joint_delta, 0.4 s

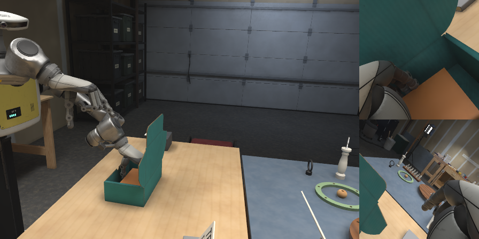R joints 79 90 -64 134 66 -53 57, 601 -258 370, 23 8 -97, 91 33 25, 73, tips 9 -10 133, 16 112 134, 7 47 80, -11 44 72. L joints 50 21 -61 102 18 -92 75, 637 -14 44, 0 0 -100, -100 0 0, 85, tips 11 -2 134, 26 -103 136, 7 -103 135, -11 -104 131. Torso joints 703. Base. Camera 996 -939 601, -18 94 -29, 98 20 4

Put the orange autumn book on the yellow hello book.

R500500500500500500500499t500500500i500499500m500500500r500500500 L497501499498497505500485t502453493i498527500m500513499r500508501 B500500500
